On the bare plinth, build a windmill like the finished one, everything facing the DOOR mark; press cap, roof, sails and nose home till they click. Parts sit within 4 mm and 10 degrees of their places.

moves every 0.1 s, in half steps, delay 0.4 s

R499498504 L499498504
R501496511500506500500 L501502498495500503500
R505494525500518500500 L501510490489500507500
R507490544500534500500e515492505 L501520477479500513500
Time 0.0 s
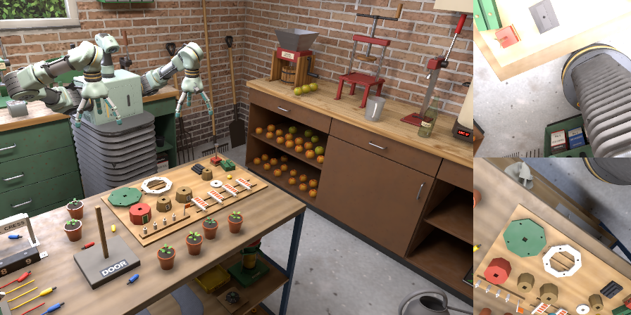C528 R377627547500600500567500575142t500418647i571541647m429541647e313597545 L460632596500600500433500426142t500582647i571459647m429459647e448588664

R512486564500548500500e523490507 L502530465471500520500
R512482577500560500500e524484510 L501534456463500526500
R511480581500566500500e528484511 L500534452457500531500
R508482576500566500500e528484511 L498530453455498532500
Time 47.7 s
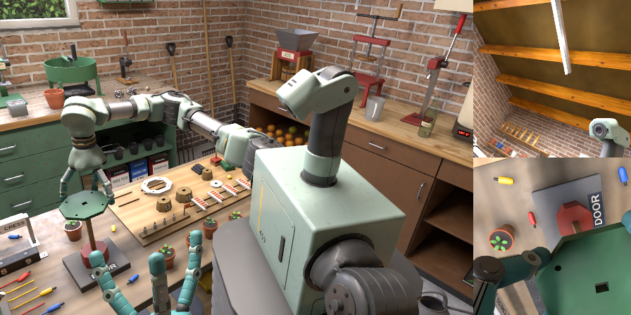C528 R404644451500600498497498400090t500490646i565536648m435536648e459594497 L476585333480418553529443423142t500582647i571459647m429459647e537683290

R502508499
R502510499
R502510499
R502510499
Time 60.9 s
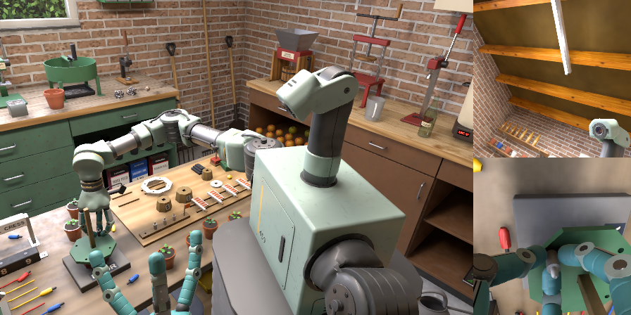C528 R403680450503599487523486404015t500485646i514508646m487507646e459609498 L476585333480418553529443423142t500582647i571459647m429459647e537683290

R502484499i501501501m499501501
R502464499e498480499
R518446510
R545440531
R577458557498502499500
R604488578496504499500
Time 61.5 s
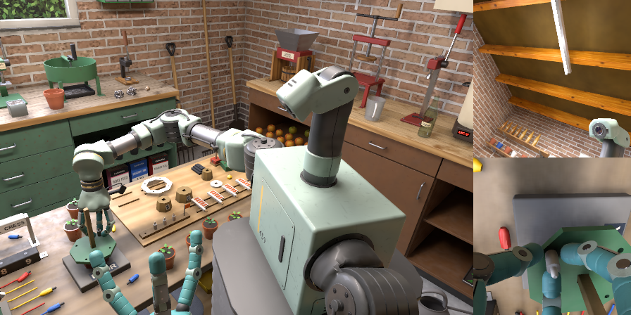C528 R403679450502599487523486404020t500482647i515509647m484509646e459608498 L476585333480418553529443423142t500582647i571459647m429459647e537683290

R617522588
R619546589496502499500
R609554580497502497500
R595552567
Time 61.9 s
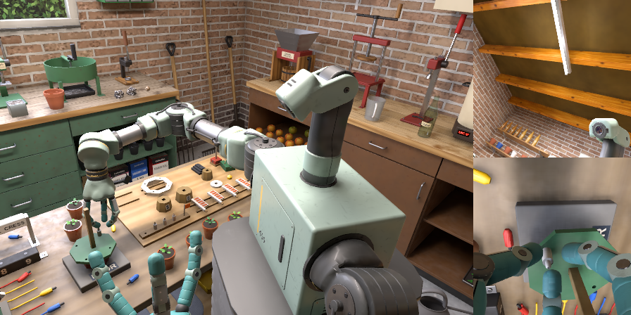C528 R411671456502599486523486404021t500482647i516510647m484509647e469604507 L476585333480418553529443423142t500582647i571459647m429459647e537683290

R574542552499502498500
R553530537
R535518523
R519508512
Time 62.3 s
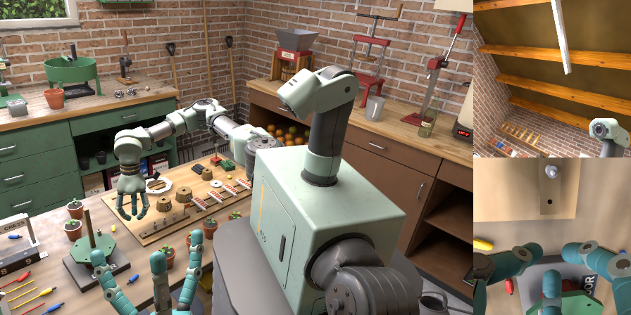C528 R431679470503599484521484404021t500482647i516510647m484509647e488605518 L476585334480418553529443423142t500582647i571459647m429459647e537683290

hold
hold
hold
R502510499
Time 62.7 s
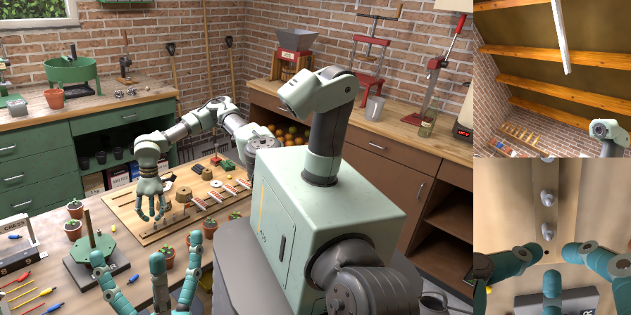C528 R439684477503599483520483404021t500482647i516510647m484509647e495604521 L476585333480418553529443423142t500582647i571459647m429459647e537683290

R502522499498500499500
R502536499
R502538499
R502534499
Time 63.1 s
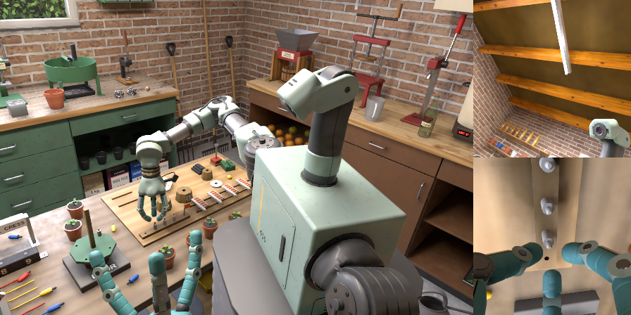C528 R440685477503599483520483404021t500482647i516510647m484509647e495604521 L476585333480418553529443423142t500582647i571459647m429459647e537683290

R502526499
R502514499
hold
hold
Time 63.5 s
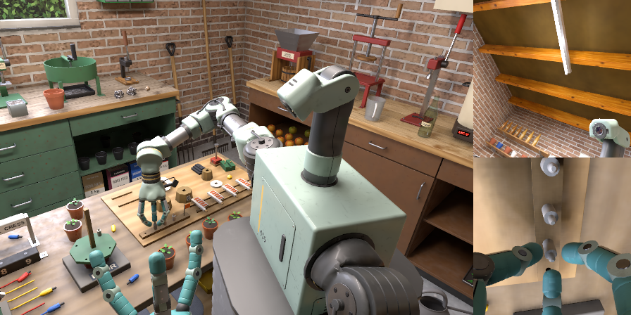C528 R440691477504598482520482404021t500482647i516510647m484509647e493605520 L476585333480418553529443423142t500582647i571459647m429459647e537683290

hold
Rt500505500i496497500m504498500
Ri495497500m505497500
Rt500506500i495497500m505497500
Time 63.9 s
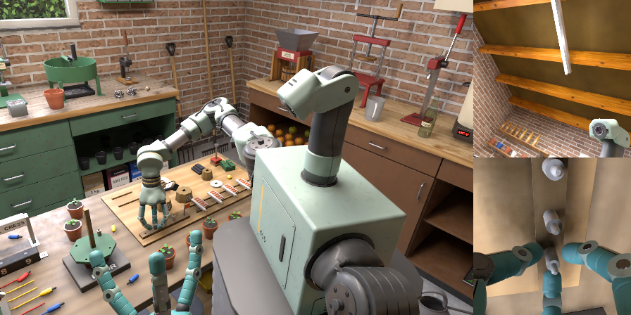C528 R440694477504598482520482404021t500482647i516510647m484509647e493605520 L476585333480418553529443423142t500582647i571459647m429459647e537683290

Rt500501499i498499499m502499499
Rt500505497i493496496m507496496
Rt500511495i486492492m513492492
Rt500515492i481489488m518489488
hold
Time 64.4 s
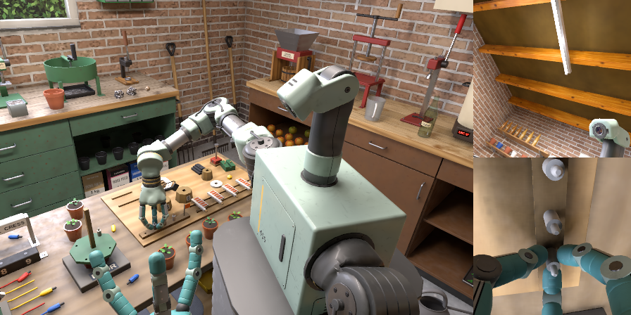C528 R440694477504598482520482404011t500487647i512507647m488507647e493605520 L476585333480418553529443423142t500582647i571459647m429459647e537683290

Ri483490489
Rm517491489
hold
hold
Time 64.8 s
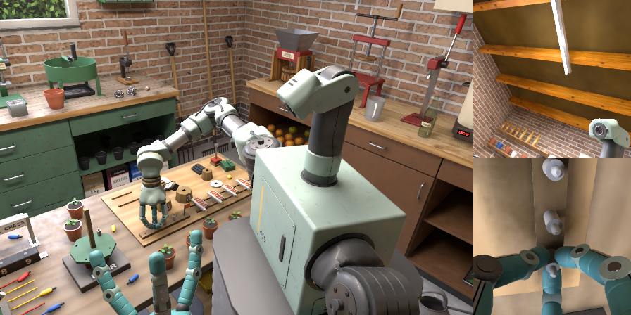C528 R440694477504598482520482404006t500489646i509506646m490505646e493605520 L476585333480418553529443423142t500582647i571459647m429459647e537683290

R502476499
R497454495
R469432486501488502500
R437422474503474503500
R403418462503460503500
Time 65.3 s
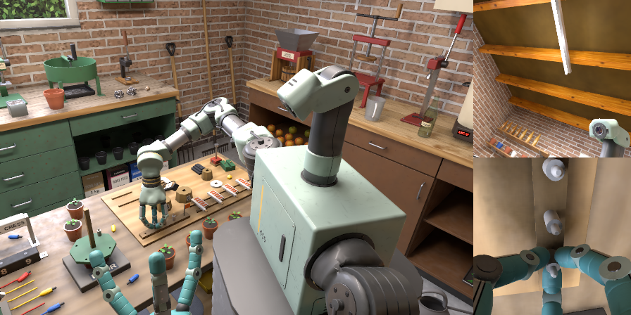C528 R440694477504598482520482404006t500489646i510506646m490506646e493605520 L476585333480418553529443423142t500582647i571459647m429459647e537683290

R385418452504452501500e387498445
R375422443504446501500e374488428
R374428434504440501500
R375440424504434501500
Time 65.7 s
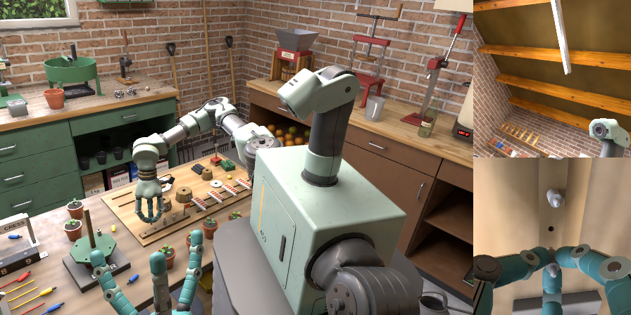C528 R433683475504599484529483406006t500489646i510506646m490506646e487605518 L476585333480418553529443423142t500582647i571459647m429459647e537683290

R380454413504428501500
R395478399502424501500
R413498388500424500500
R442516390499434498500
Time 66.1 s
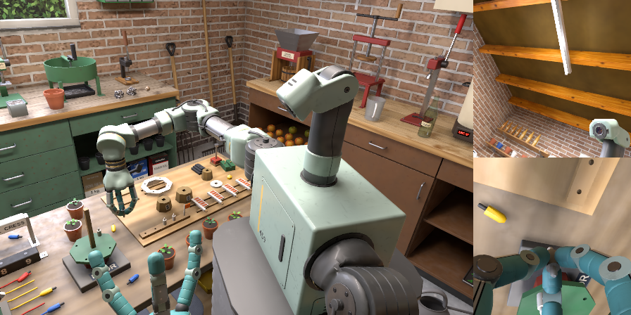C528 R412671466508599487557485419006t500489646i510506646m490506646e466603504 L476585333480418553529443423142t500582647i571459647m429459647e537683290

R465524403499446498500
R487528433498464499500
R498528460499478502500
hold
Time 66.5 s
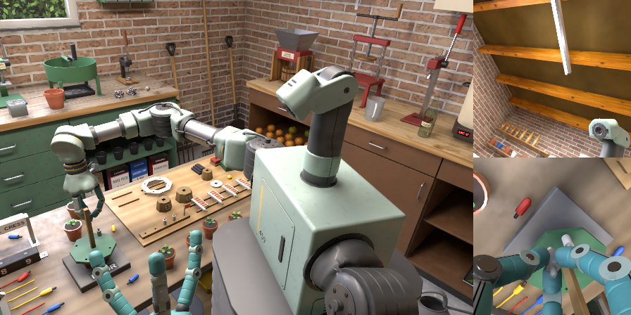C528 R395667452513599492583485447006t500489646i510506646m490506646e451601488 L476585333480418553529443423142t500582647i571459647m429459647e537683290

R502508494
hold
hold
hold
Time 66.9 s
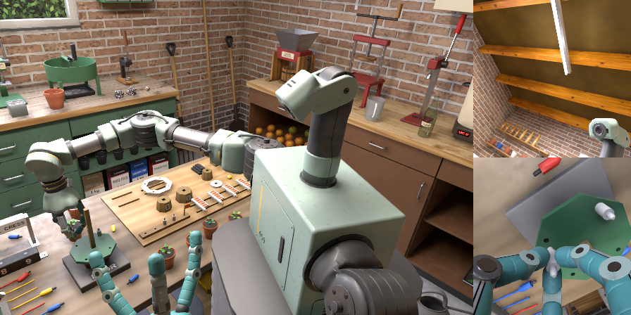C528 R390673438516599495594483471006t500489646i510506646m490506646e443603474 L476585333480418553529443423142t500582647i571459647m429459647e537683290

hold
R504500499499500502500
R504504499
R504506499497500503500
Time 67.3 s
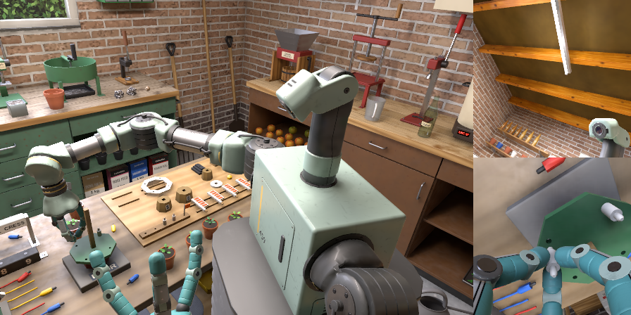C528 R390674438515599495594484471006t500489646i510506646m490506646e442604474 L476585333480418553529443423142t500582647i571459647m429459647e537683290

R504506499497500503500i483489489
R504508499
R504510499499498504500
R504510499
R504510499
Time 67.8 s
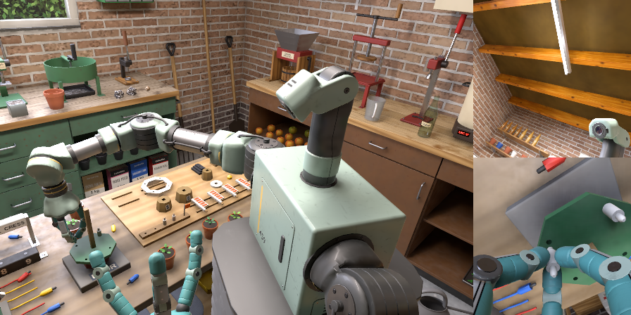C528 R390675437514599494595485472006t500489646i510506646m490506646e443604475 L476585333480418553529443423142t500582647i571459647m429459647e537683290

R504510499
R502510499
R502510499
R502508499
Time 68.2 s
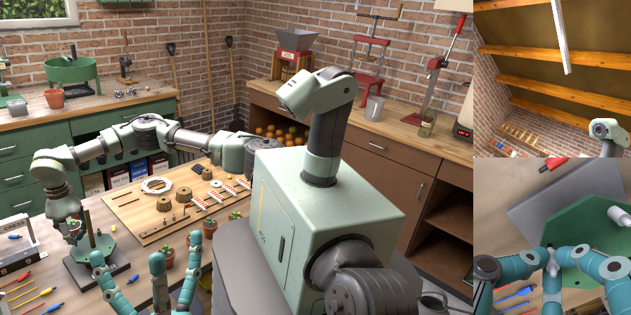C528 R390677438513599494595486473006t500489646i510506646m490506646e444606476 L476585333480418553529443423142t500582647i571459647m429459647e537683290

R502506499
hold
hold
hold
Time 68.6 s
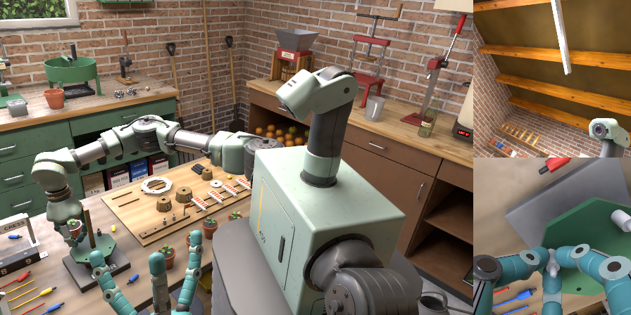C528 R391679438513599494595486473006t500489646i510506646m490506646e443607476 L476585333480418553529443423142t500582647i571459647m429459647e537683290

Rt500507497i491494495m508495496
Rt500501500i499500500m501500500
Rt500499500i501501500m499501500
Rt500498500i502501500m498501500
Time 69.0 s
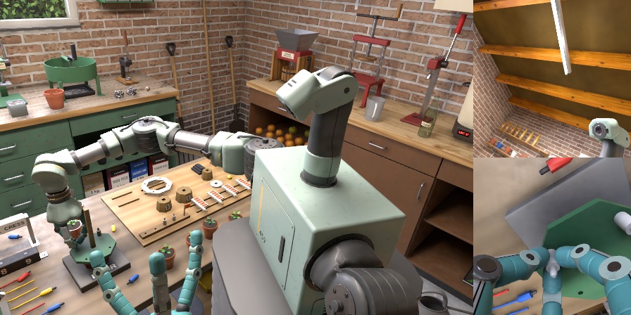C528 R390680437512599494595486473006t500489646i510506646m490506646e443607476 L476585333480418553529443423142t500582647i571459647m429459647e537683290

Rt500496499i503502499m497502499
hold
Ri503501500m498501500
Rt500498501i502501501m498501501
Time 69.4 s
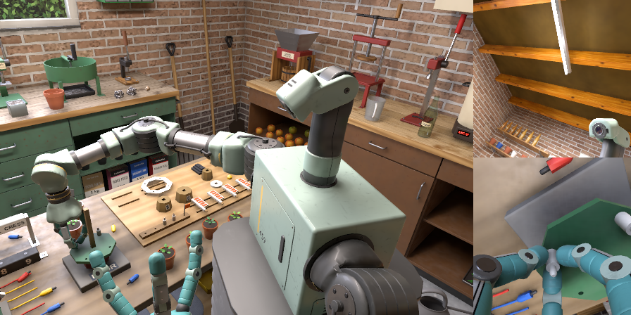C528 R390680437513599494595486473011t500487646i512507646m489507646e443607476 L476585333480418553529443423142t500582647i571459647m429459647e537683290

Ri502501501m498501501
hold
R502484499t500499500
R502464499
R500446515500492500500
R495438544499478502500
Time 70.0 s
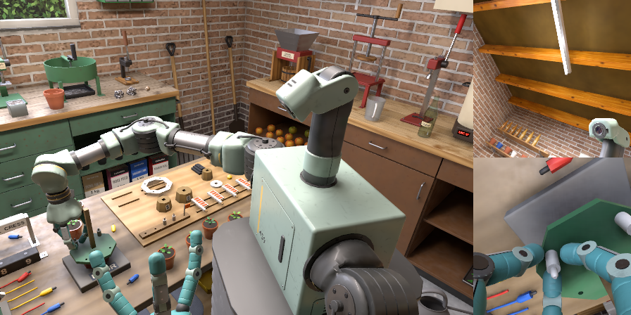C528 R390680437513599494595486473019t500482646i515509646m485509646e443607476 L476585333480418553529443423142t500582647i571459647m429459647e537683290

R500446582499458502500
R513458615501436504500m499500500
R540476627501420504500
R575492623501412504500
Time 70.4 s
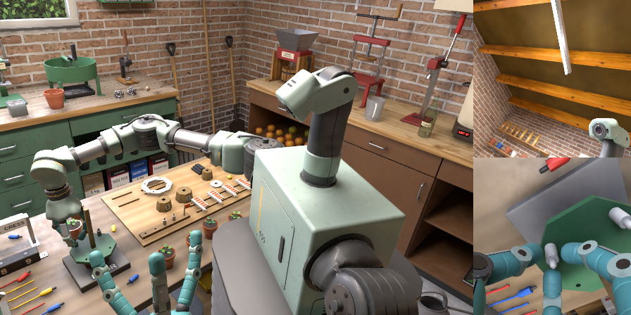C528 R390675439513599494596486475020t500482646i515509647m485509646e444603477 L476585333480418553529443423142t500582647i571459647m429459647e537683290

R606506604501414502500
R627518583504420501500
R638526563504430499500
R643534552505436497500
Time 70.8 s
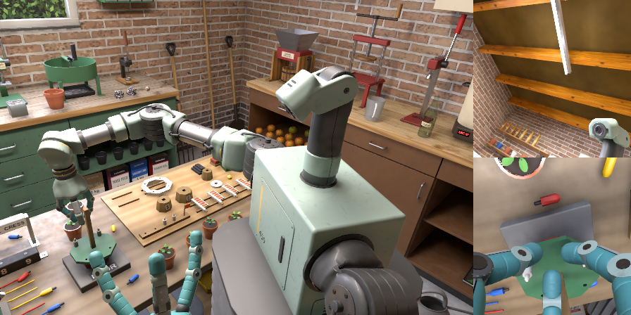C528 R393668457512599499599489511020t500482646i515509647m484509646e452599490 L476585333480418553529443423142t500582647i571459647m429459647e537683290

R641538545506444495500
R638542542506450494500
R624542538506458494500
R606538535506464495500
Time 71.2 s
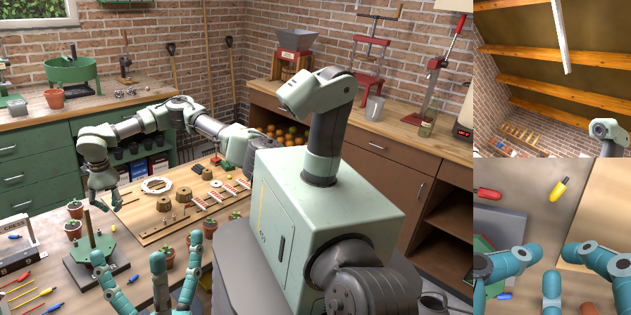C528 R414672472509599505583489554020t500482646i515509647m484509646e470600507 L476585334480418553529443423142t500582647i571459647m429459647e537683290

R584530528503472497500
R561522521503480497500
R538514514
hold
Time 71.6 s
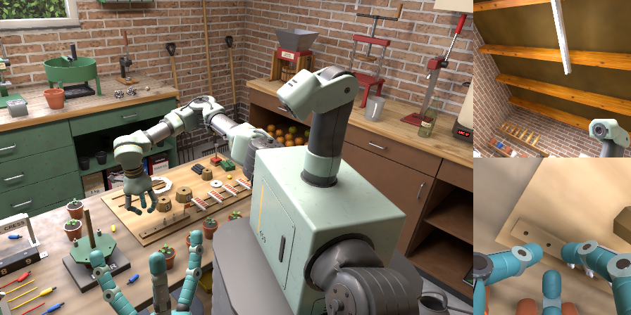C528 R437680479510599512564485576020t500482646i515509647m484509646e485603517 L476585333480418553529443423142t500582647i571459647m429459647e537683290

R508500502
hold
R502496499500500500500
hold
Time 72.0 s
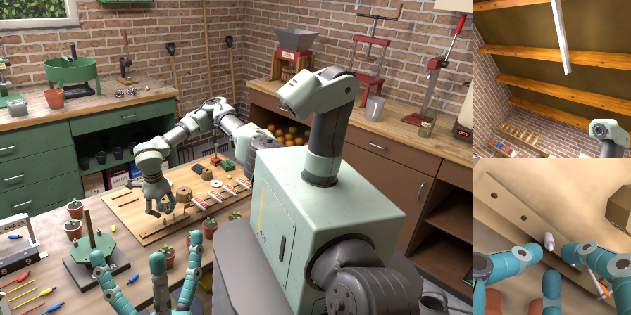C528 R446684483510598514554483582020t500482646i515509647m484509646e491605519 L476585333480418553529443423142t500582647i571459647m429459647e537683290

R504504499
R504516499500498500500
R507530498
R505540497
R504540499
R502532499
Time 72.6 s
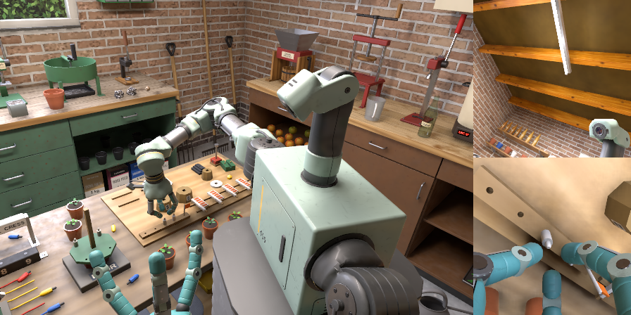C528 R447684483510598514554483582020t500482646i515509647m484509646e491605519 L476585333480418553529443423142t500582647i571459647m429459647e537683290

R502522499
R502510499499500502500
hold
hold
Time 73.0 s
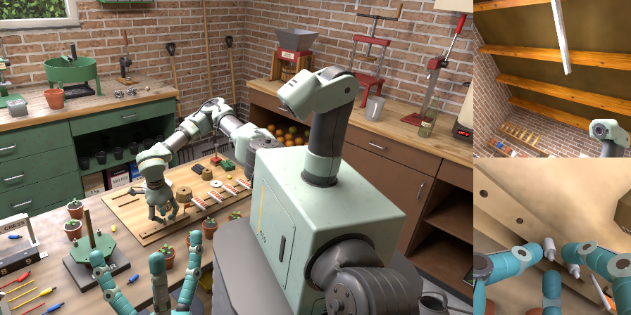C528 R447691483510598515554482583020t500482646i515509647m484509646e489606518 L476585333480418553529443423142t500582647i571459647m429459647e537683290

hold
Rt500503500i497498500m503499500
Rt500504500i496498500m504498500
Rt500504500i496497500
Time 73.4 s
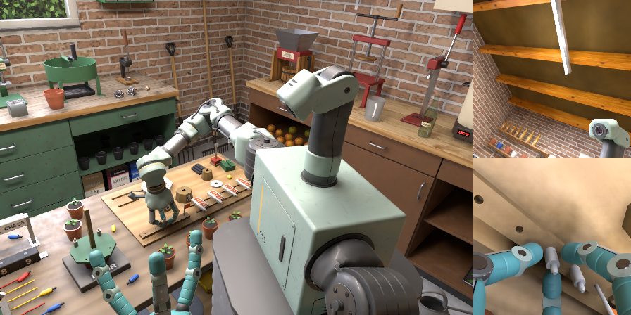C528 R447694483510598514554483583020t500482646i515509647m484509646e489606518 L476585333480418553529443423142t500582647i571459647m429459647e537683290

R502496499t500504500i496497500m504498500
Rt500504500i496498500m504498500
Rt500501499i497498498m502499499
Rt500506496i490494493m509495494
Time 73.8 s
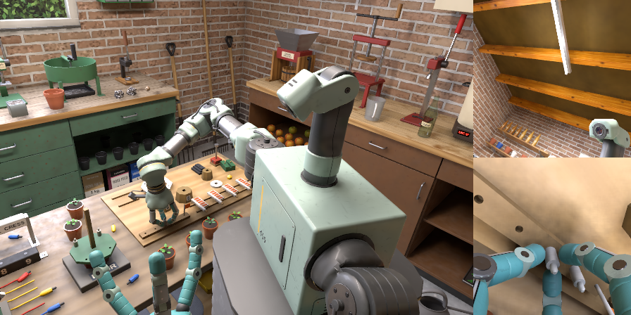C528 R447694483509599514554483583013t500485646i512507647m487508646e489606518 L476585333480418553529443423142t500582647i571459647m429459647e537683290

Rt500512493i484491489m516491489
Rt500514493i483491489m517490489
Rm516491490
hold
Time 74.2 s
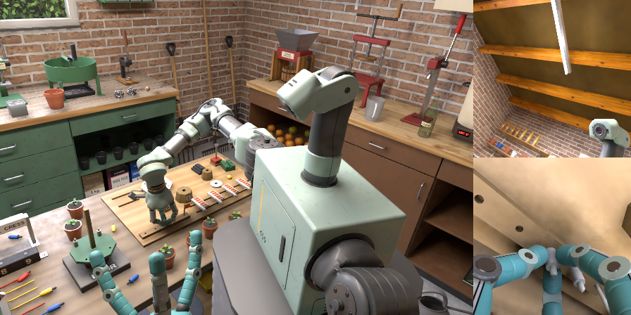C528 R447694483509599514554483583008t500487646i510505646m489506646e489606518 L476585333480418553529443423142t500582647i571459647m429459647e537683290

hold
R502476499
R502456494500496500500
R496442474498474501500
R488442450496448501500
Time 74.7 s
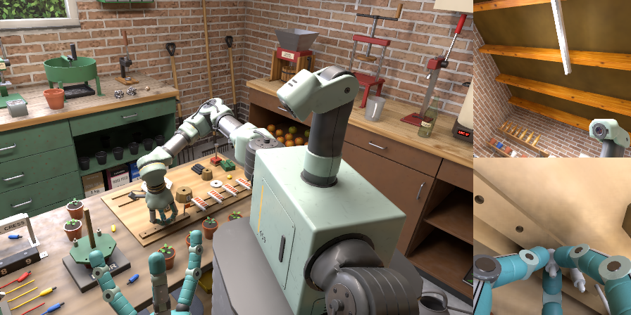C528 R447694483509599514554483583006t500489645i509505645m490506645e489606518 L476585333480418553529443423142t500582647i571459647m429459647e537683290

R478444428494424500500
R471446418492412500500e447482475 Le498500501
R466448414492406500500e440478469
R461450417493404502500e440472465
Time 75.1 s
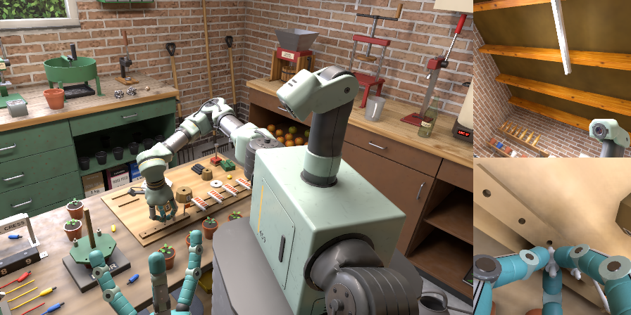C528 R447687481508599514547484587006t500489645i509505645m490506645e489605518 L476585334480418553529443423142t500582647i571459647m429459647e537683290

R456454418497402503500
R451458420499402504500
R446466418501402504500
R441474419501402504500
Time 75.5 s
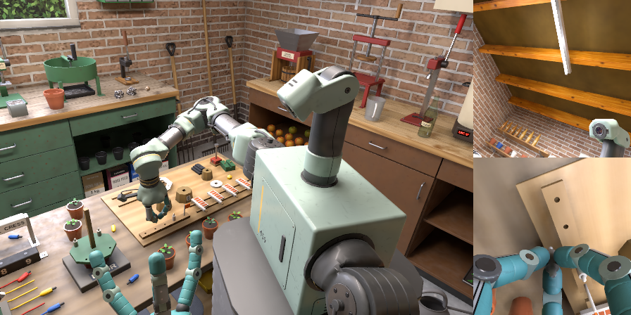C528 R441678467501599512499488599006t500489645i509505645m490506645e480602514 L476585333480418553529443423142t500582647i571459647m429459647e537683290

R437482420503404505500
R436490422505410506500
R440498429506422506500
R449506440505434506500
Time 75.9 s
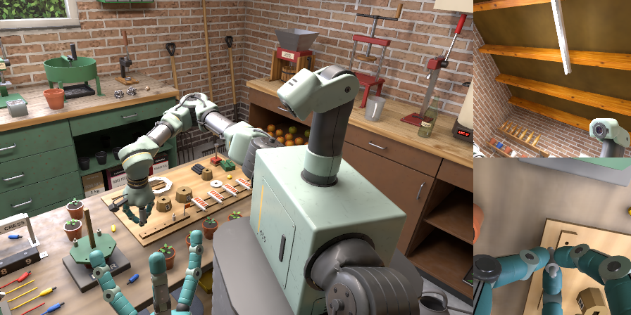C528 R432672454493599510444488582006t500489645i509505645m490506645e469597506 L476585333480418553529443423142t500582647i571459647m429459647e537683290

R465512458503454505500
R480518475501472502500e475498471
R493514488e484498483 Le496500499
R499506496
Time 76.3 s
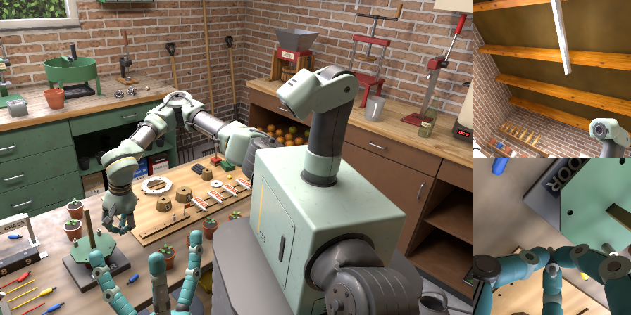C528 R420671441486599507412484544006t500489645i509505645m490506645e458595497 L476585333480418553529443423142t500582647i571459647m429459647e537683290

R501500498499498502500
hold
hold
hold
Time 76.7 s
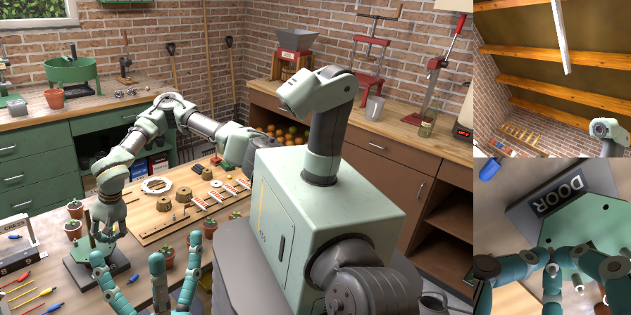C528 R416674437484598505406483528006t500489645i509505645m490506645e456594494 L476585333480418553529443423142t500582647i571459647m429459647e537683290

R502498499502500499500
R502498499503500497500
R502498499503500497500
R502498501503500497500m515490490
R502500501503500497500
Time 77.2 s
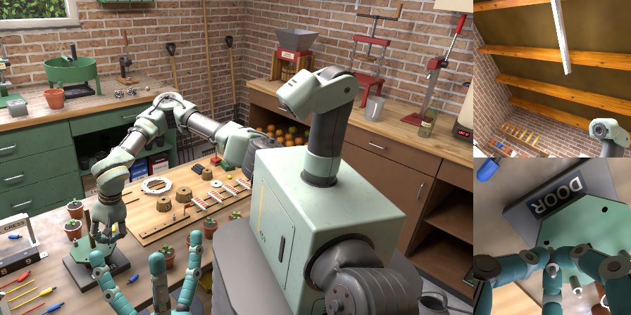C528 R416674437483598505406482528006t500489645i509505645m490506645e456594494 L476585333480418553529443423142t500582647i571459647m429459647e537683290

R501500498503500497500
R501500498503500497500
R502500499503500497500
R502504499503500497500
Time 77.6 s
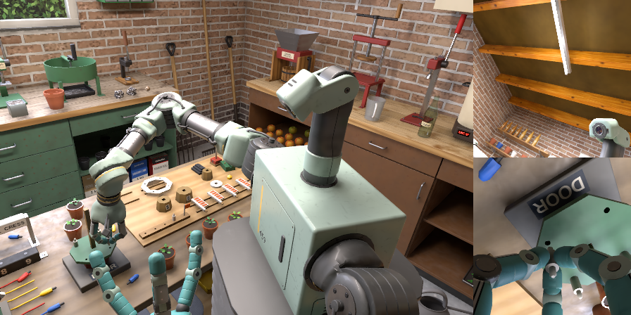C528 R416675437485599507405484527006t500489645i509505645m490506645e455594492 L476585333480418553529443423142t500582647i571459647m429459647e537683290

R502506499
R502508499
R502510501
R502510501
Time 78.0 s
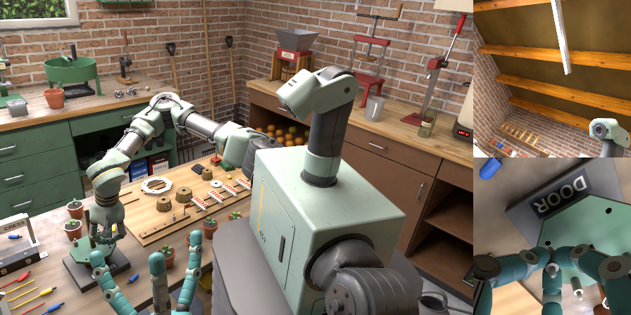C528 R416675437487599509405485527006t500489645i509505645m490506645e453594491 L476585333480418553529443423142t500582647i571459647m429459647e537683290

R502510501
R502510499
R502510499
hold
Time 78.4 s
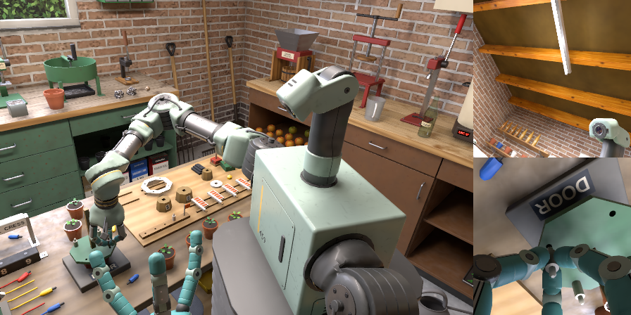C528 R416677437488599509405486527006t500489645i509505645m490506645e453595490 L476585333480418553529443423142t500582647i571459647m429459647e537683290

hold
hold
hold
Rt500507497i492496496m508495496
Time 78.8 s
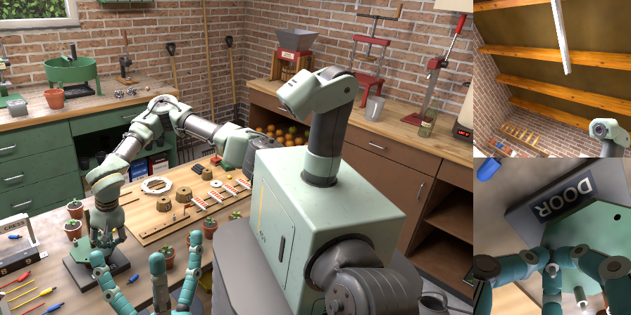C528 R416679437488599509405486527006t500489645i509505645m490506645e453596490 L476585333480418553529443423142t500582647i571459647m429459647e537683290

Rt500499500i499500500m501500500
Rt500499500i501501500m499501500
Rt500497500i502501500m498501500
Rt500497499i503501499m497501499
hold
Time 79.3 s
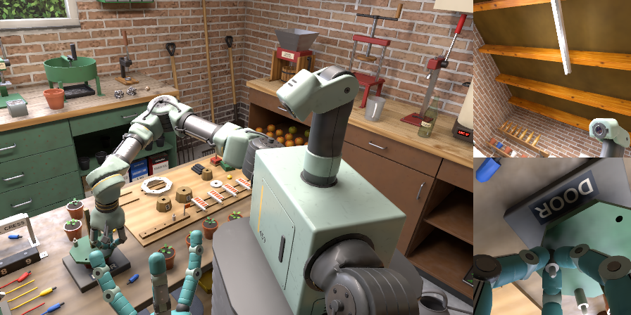C528 R416679437488599509405486527007t500488646i510505646m490506646e453596490 L476585333480418553529443423142t500582647i571459647m429459647e537683290

Rt500498500i503502500
Rt500498501m498501501
Ri502502501
Rm499501501
